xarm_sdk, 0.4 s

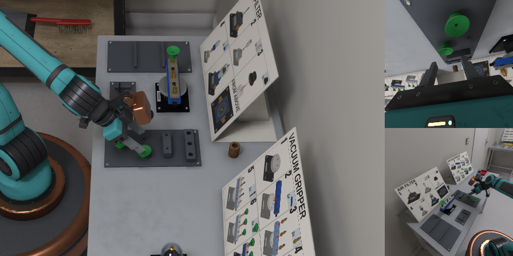R 427 -215 74, 66 -3 -75, 6 100 1, 57. Camera 343 -1339 1370, 13 66 -74, 99 -12 7
arm.set_servo_cartesian([427.1, -214.9, 73.7, 179.6, 41.1, 176.5])
arm.set_gripper_position(442)

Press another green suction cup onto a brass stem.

arm.set_servo_cartesian([425.7, -218.6, 63.9, 179.8, 41.0, 176.6])
